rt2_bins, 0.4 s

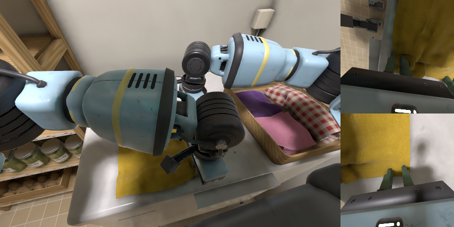R 521 -173 13, 0 1 -100, 100 -1 0, 25. L 326 -128 13, 0 0 -100, 100 0 0, 14. Base. Camera 211 -20 392, 65 -18 -74, -26 -96 0

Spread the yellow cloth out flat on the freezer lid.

0 140 127 128 128 128 128 198 128 128 128 128 128 128 222 128 128 128
